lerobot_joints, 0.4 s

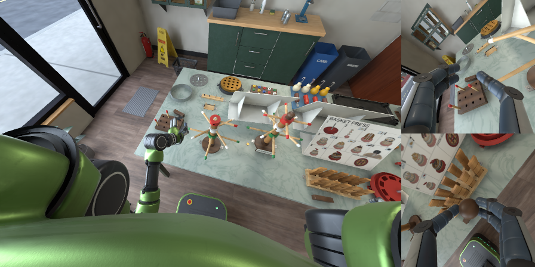R joints 88 25 80 68 -107 70, 268 -757 214, 51 -19 -84, -75 -57 -33, 28, tips 0 -23 145, 12 22 146, -12 22 146. L joints 7 -21 135 31 -77 22, 505 199 278, 96 0 -29, -21 -68 -70, 31, tips 0 24 145, 12 -23 146, -12 -24 147. Torso joints 729. Base. Camera 96 11 898, 49 10 -86, 20 -98 0
{"right_j1.pos": 87.8, "right_j2.pos": 24.9, "right_j3.pos": 80.1, "right_j4.pos": 67.5, "right_j5.pos": -106.8, "right_j6.pos": 70.3, "right_grip.pos": 22, "right_thumb_x.pos": 0.0, "right_thumb_y.pos": -23.1, "right_thumb_z.pos": 144.8, "right_index_x.pos": 11.5, "right_index_y.pos": 21.6, "right_index_z.pos": 145.9, "right_middle_x.pos": -11.5, "right_middle_y.pos": 22.5, "right_middle_z.pos": 146.2, "left_j1.pos": 7.1, "left_j2.pos": -21.1, "left_j3.pos": 135.2, "left_j4.pos": 31.4, "left_j5.pos": -77.4, "left_j6.pos": 22.1, "left_grip.pos": 24, "left_thumb_x.pos": 0.0, "left_thumb_y.pos": 24.4, "left_thumb_z.pos": 145.2, "left_index_x.pos": 11.5, "left_index_y.pos": -23.2, "left_index_z.pos": 146.2, "left_middle_x.pos": -11.5, "left_middle_y.pos": -23.6, "left_middle_z.pos": 146.6, "t1.pos": 729.0, "forward.pos": 0.0, "left.pos": 0.0, "turn_left.pos": 0.0}

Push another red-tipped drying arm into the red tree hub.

{"right_j1.pos": 87.8, "right_j2.pos": 24.8, "right_j3.pos": 80.2, "right_j4.pos": 67.5, "right_j5.pos": -106.9, "right_j6.pos": 70.3, "right_grip.pos": 10, "right_thumb_x.pos": 0.0, "right_thumb_y.pos": -2.2, "right_thumb_z.pos": 136.8, "right_index_x.pos": 11.5, "right_index_y.pos": 6.3, "right_index_z.pos": 140.6, "right_middle_x.pos": -11.5, "right_middle_y.pos": 6.3, "right_middle_z.pos": 141.1, "left_j1.pos": 32.6, "left_j2.pos": -13.8, "left_j3.pos": 112.2, "left_j4.pos": 63.0, "left_j5.pos": -73.5, "left_j6.pos": 5.0, "left_grip.pos": 24, "left_thumb_x.pos": 0.0, "left_thumb_y.pos": 24.4, "left_thumb_z.pos": 145.2, "left_index_x.pos": 11.5, "left_index_y.pos": -22.5, "left_index_z.pos": 146.1, "left_middle_x.pos": -11.5, "left_middle_y.pos": -23.7, "left_middle_z.pos": 146.5, "t1.pos": 729.0, "forward.pos": -0.1, "left.pos": 0.0, "turn_left.pos": 0.0}
